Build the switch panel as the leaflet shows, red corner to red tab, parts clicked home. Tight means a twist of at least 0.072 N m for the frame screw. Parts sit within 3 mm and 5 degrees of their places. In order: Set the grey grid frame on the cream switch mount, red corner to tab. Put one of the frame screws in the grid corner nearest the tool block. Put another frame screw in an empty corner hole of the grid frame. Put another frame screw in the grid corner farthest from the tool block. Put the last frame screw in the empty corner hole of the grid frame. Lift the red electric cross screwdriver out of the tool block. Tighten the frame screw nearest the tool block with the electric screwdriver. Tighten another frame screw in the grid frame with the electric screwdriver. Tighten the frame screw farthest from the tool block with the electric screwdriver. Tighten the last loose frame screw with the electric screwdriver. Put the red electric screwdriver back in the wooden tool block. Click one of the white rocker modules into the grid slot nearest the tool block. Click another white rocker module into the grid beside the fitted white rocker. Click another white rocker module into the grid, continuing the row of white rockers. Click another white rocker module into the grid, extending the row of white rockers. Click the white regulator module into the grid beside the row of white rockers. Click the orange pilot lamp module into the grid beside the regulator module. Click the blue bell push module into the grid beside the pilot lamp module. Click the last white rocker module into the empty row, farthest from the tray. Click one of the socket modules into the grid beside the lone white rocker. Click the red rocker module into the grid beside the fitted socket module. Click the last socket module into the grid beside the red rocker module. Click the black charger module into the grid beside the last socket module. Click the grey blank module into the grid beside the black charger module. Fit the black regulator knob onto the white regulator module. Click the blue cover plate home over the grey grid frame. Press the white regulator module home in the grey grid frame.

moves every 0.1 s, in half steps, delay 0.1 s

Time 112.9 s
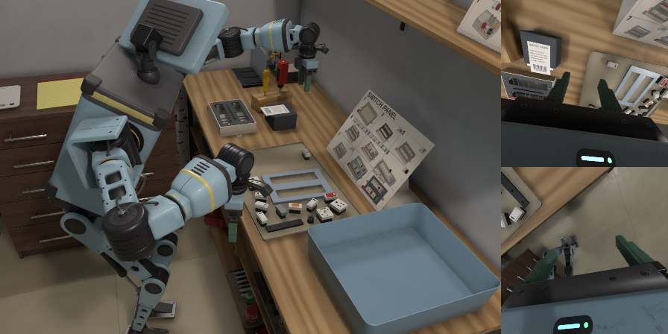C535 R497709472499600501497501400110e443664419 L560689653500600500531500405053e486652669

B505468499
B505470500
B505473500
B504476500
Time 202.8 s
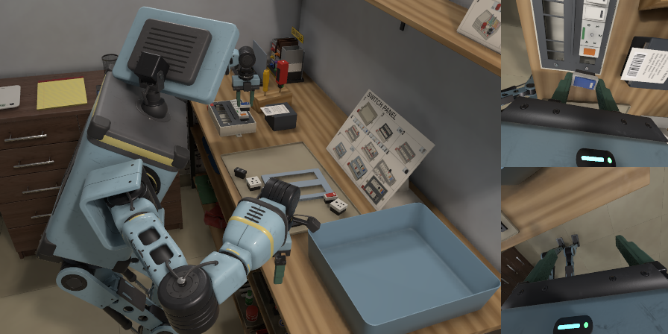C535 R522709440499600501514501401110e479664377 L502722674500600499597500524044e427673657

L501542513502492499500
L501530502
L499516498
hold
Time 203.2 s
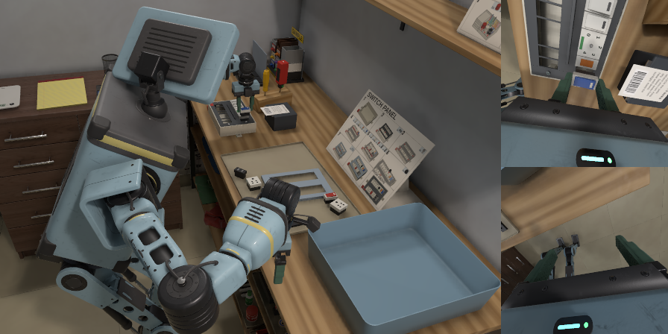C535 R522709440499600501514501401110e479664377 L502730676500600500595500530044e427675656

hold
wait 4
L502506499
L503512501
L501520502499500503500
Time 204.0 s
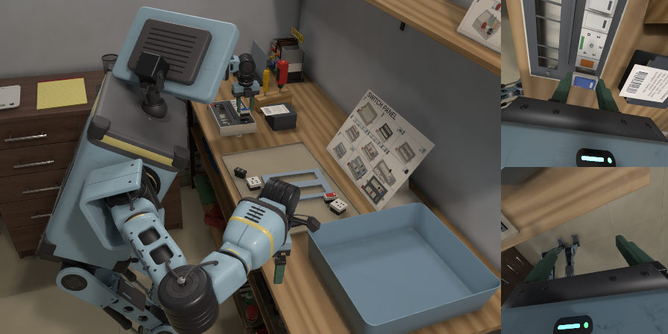C535 R522709440499600501514501401110e480664377 L502731676501600500596499529044e427675656

L500524500
L500524500500500500500
L498522501
L498520501
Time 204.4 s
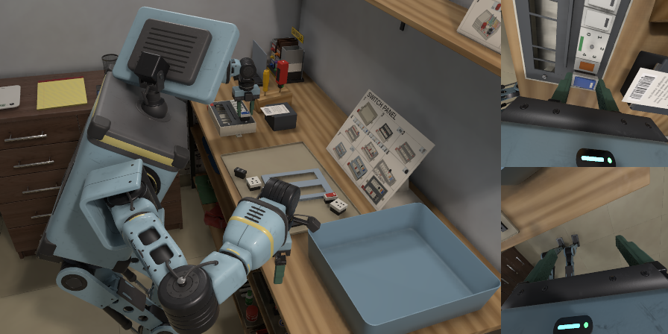C535 R522709440499600501514501401110e480664377 L502736676500600500596501530044e428676656

L500518500
L500516500
L500512500
hold
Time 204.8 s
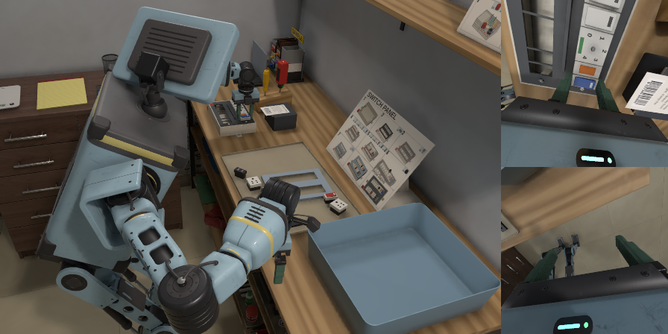C535 R522709440499600501514501401110e480664377 L502740676500600500596500530044e428677656

hold
hold
L500516500
L500526500
L500528500
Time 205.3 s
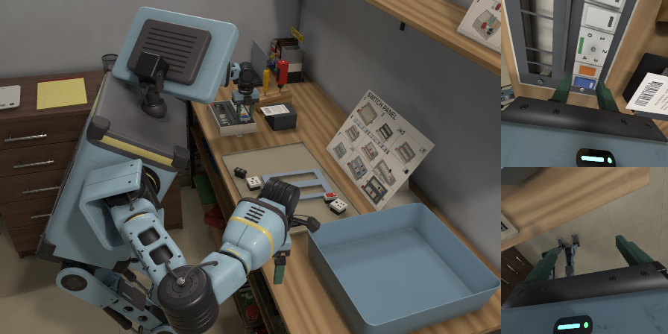C535 R522709440500600501514501401110e480664377 L502740676500600500595500530044e428677656

L500524500
L500512500
L500498500
L500496500
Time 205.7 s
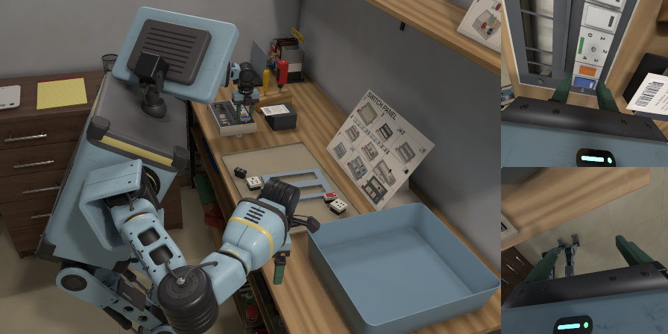C535 R522709440499600501514501401110e480664377 L502740676500600500595500530044e428677656

hold
hold
L500498500
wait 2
L500498500500500500510
L500498500500500500507
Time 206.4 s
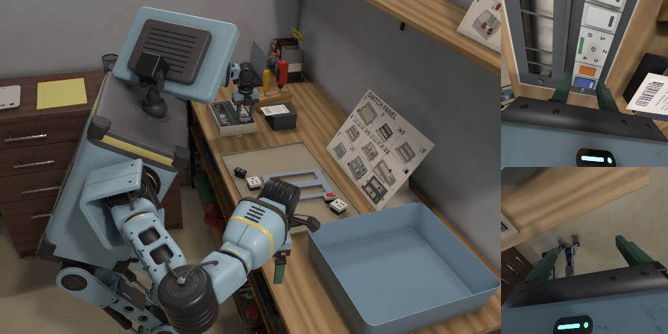C535 R522709440499600501514501401110e480664377 L502740676500600500595500530044e428677656

hold
hold
hold
hold
L500490500
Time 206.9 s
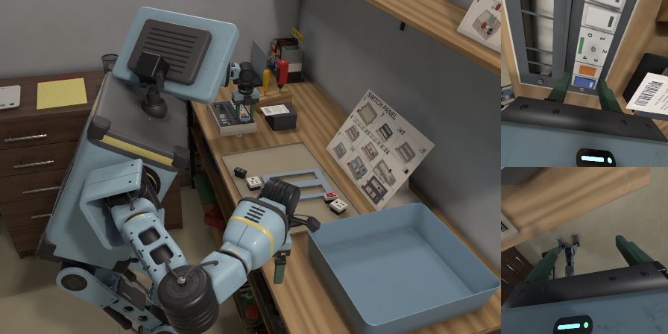C535 R522709440499600501514501401110e480664377 L502740676500600500595500530051e428677656

L502476499
L501458493
L502448479500502500503
L508454448500506500500
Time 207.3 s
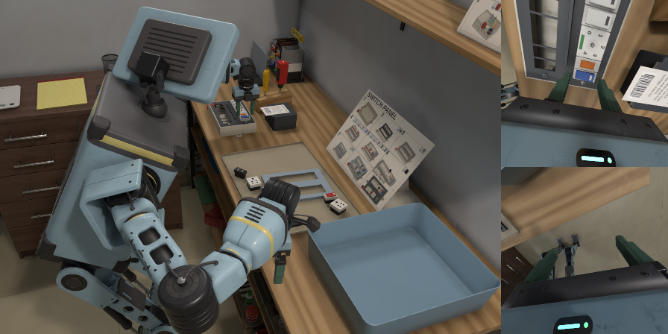C535 R522709440499600501514501401110e480664377 L502733675500600500596500529051e428676656

L514466417500512500500
L517478394500516500500e507490501
L519488380498518501500
L519496376498518501500
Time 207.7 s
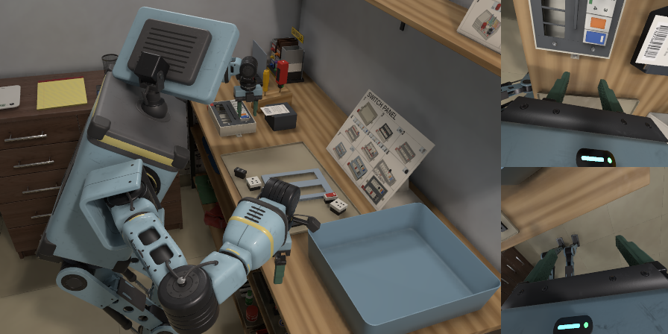C535 R522709440499600501514501401110e480664377 L505726656500600500598500520054e427674656

L519502376498520501500
L519502376500520500500
L518502374500520500500
L518502374498520501500
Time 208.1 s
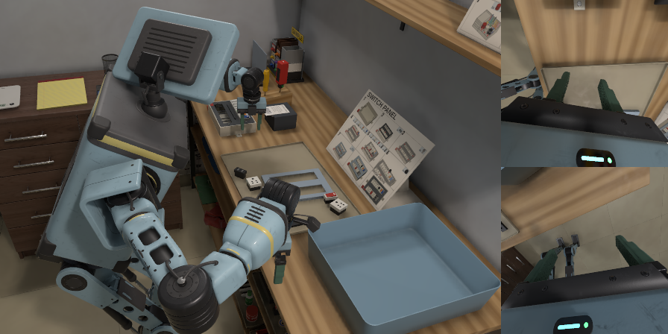C535 R522709440499600501514501401110e480664377 L508726628500600501600500505054e435676655

L519500376498520501500e574512478
L519500376497520499500e576506475
L518500374497518499500
L518502374498518501500
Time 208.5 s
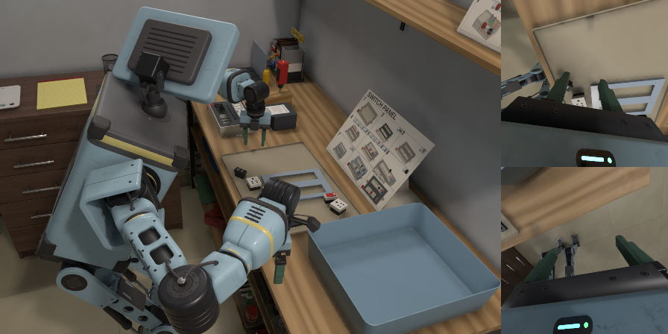C535 R522709440499600500514501401110e480664377 L512727601500600500599500490054e451679650

L519500376500520500500
L517502376500520500500
L517502375498520501500e587508431
L517504375498520501500e585504421
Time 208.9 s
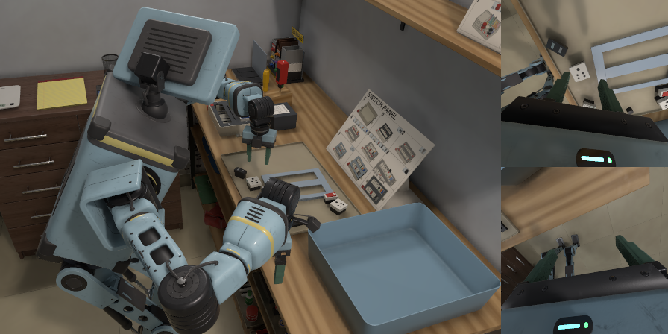C535 R522709440499600500514501401110e480664377 L515727573499600501597501475054e471682638

L517506376499518498500e578506415
L517518385499516498500
L515528399498514501500
L508542433498510501500
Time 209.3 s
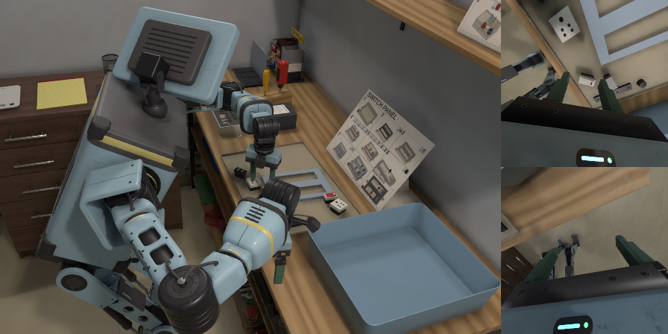C535 R522709440499600501514501401110e480664377 L519730547500600500593501462054e488684619

L504548465
L502542486499502498500
L501532497
L500516500
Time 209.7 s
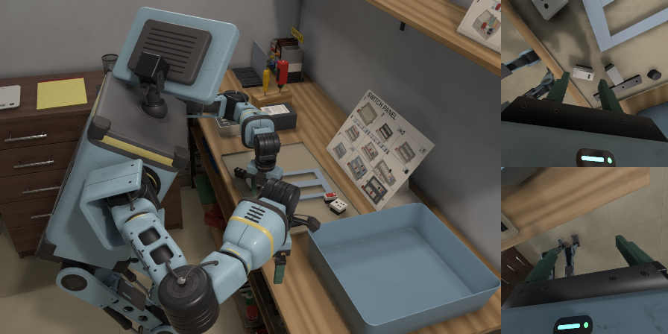C535 R522709440499600501514501401110e480664377 L519739539499600500591501459054e492689611

hold
hold
hold
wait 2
L497512499
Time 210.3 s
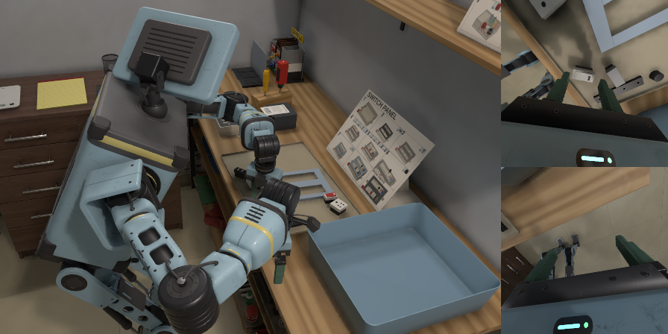C535 R522709440499600501514501401110e480664377 L519740539500600500591500459054e492691611

L496522500500498500500
L497528499
L500528500
L500522500e498504501
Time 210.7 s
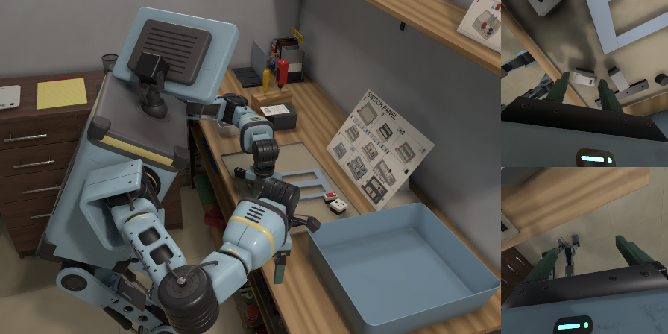C535 R522709440499600501514501401110e480664377 L519745539500600500592500460054e491693611

L500512500
hold
hold
L500500500500500500460
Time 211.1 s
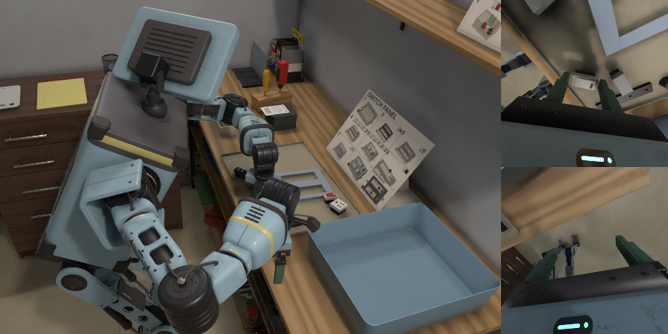C535 R522709440499600501514501401110e480664377 L519747539500600500592500460054e491693611

L500500500500500500460
L500500500500500500460
L500500500500500500490
L500500500500500500490
L500500500500500500490
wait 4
L500488500
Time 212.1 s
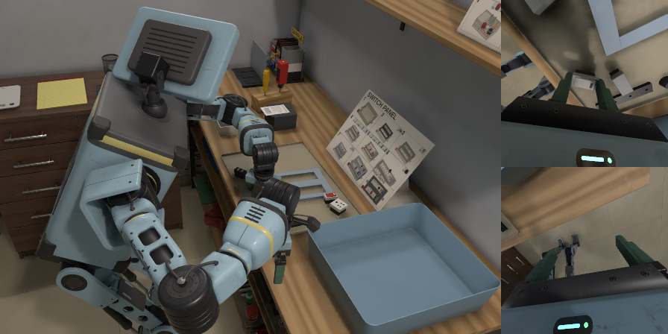C535 R522709440499600501514501401110e480664377 L519747539500600500592500460044e491694611

L500472500
L502450499
L500432504
L499430522500498500500
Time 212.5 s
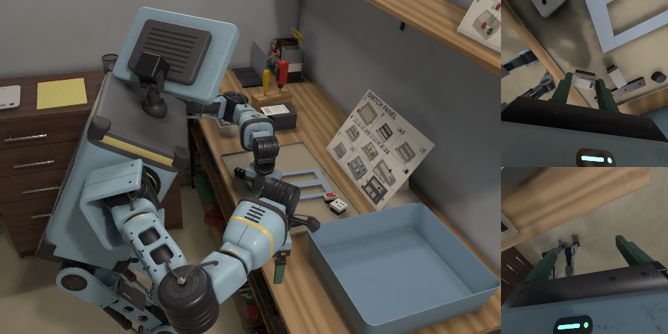C535 R522709440499600501514501401110e480664377 L519739539500600500592500460044e492691611

L497442547500496500500
L494458581500492500500e465470564
L494470610500488500500
L490482625501486502500
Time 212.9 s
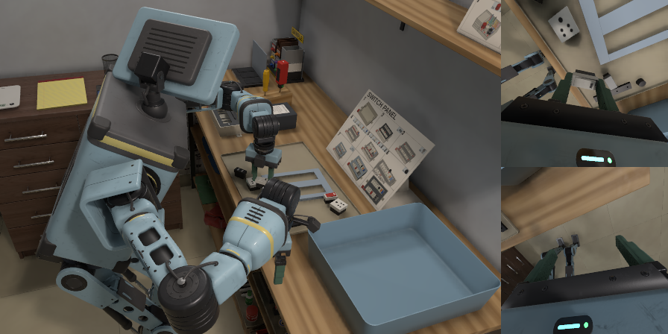C535 R522709440499600501514501401110e480664377 L518727553501600500593499464044e488684620

L490490629501484502500
L487494628501484502500
L482494628500484500500e410484568
L481494629502484499500e407480561
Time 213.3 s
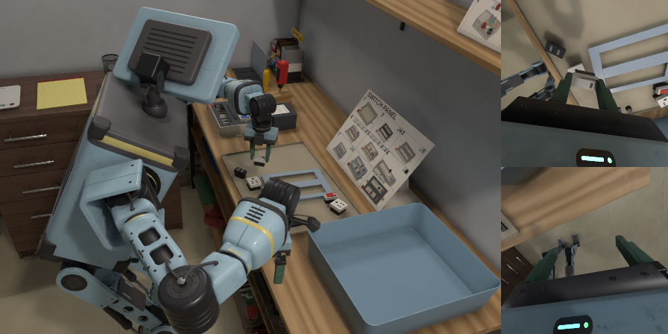C535 R522709440499600501514501401110e479664377 L516725581500600499597500475044e471682638

L478492628503484501500e407482552
L473494628501484502500e408482543
L472492629500484500500
L468492626502484499500
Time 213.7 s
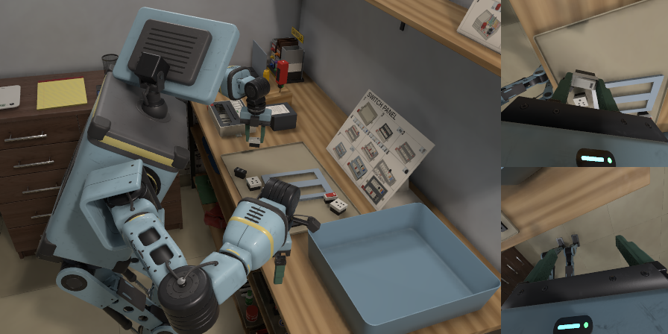C535 R522709440499600501514501401110e480664377 L511724610500600499599500488044e450678651

L466492625503484501500
L463494624501484502500
L458492623500484500500
L455492621502486499500
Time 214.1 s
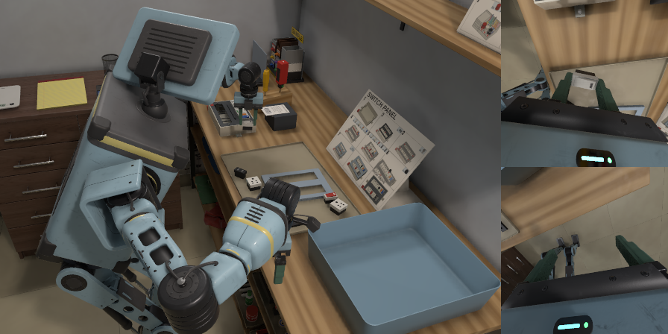C535 R522709440499600501514501401110e480664377 L504722637500600499600500500044e432675656

L453494621503486501500
L451494620501484502500
L445492618501484502500
L444492615502484499500
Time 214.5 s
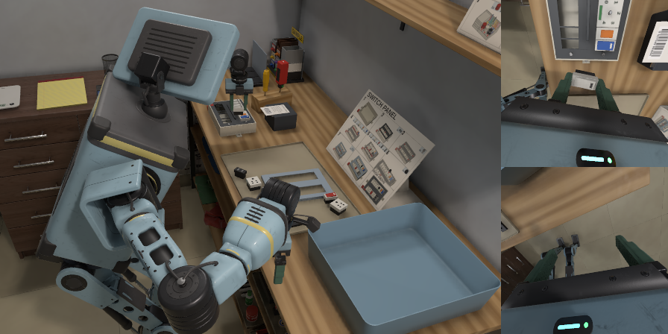C535 R522709440499600501514501401110e480664377 L493720664500600499599501512044e419672657

L442492615502484499500
L439494614501484502500
L438498611501484502500
L442508602503486501500
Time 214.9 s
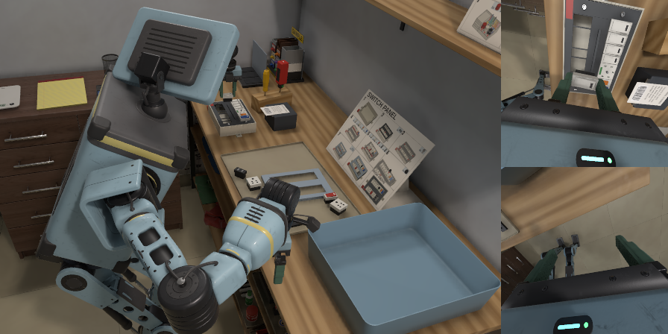C535 R522709440499600501514501401110e480664377 L481719690500600499597501524044e412670657

L448520591503490501500
L465538564500494500500
L482550534500496500500
L495546513
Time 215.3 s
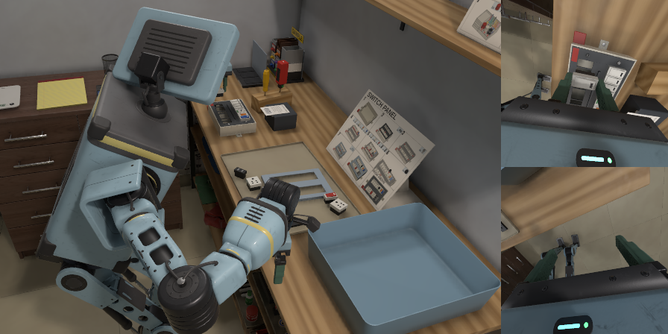C535 R522709440499600501514501401110e480664377 L471725707500600499595500531044e413671657

L499534503
L500518500
hold
hold
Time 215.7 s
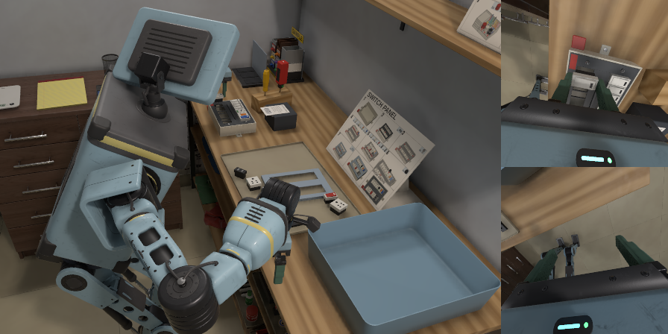C535 R522709440499600501514501401110e480664377 L471731708500600500595500531044e414672657

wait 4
L501506497
L501512497
L502518499
L502522499502502499500
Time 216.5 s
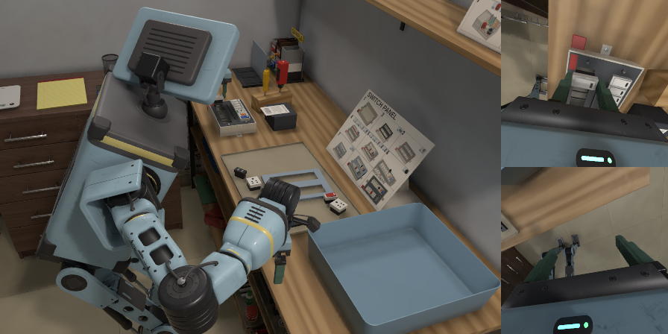C535 R522709440499600501514501401110e480664377 L471733708500600500595500531044e414672657

L500524500
L498522501500500500500
L500520500
L500518500
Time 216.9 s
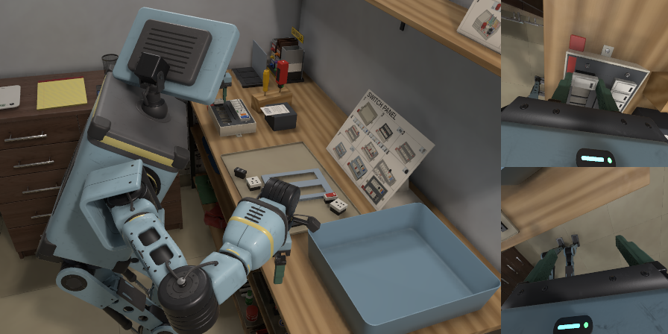C535 R522709440499600501514501401110e480664377 L471738708500600500595500530044e414672657

L500514500
L500512500
hold
hold
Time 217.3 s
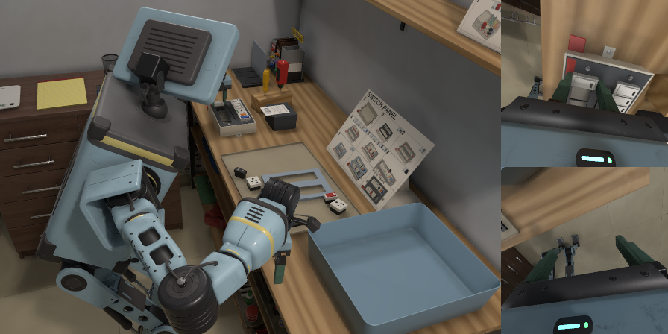C535 R522709440499600501514501401110e480664377 L471740708500600500595500531044e415673657

hold
L500516500
L500526500
L500528500
L499524498
L499512498
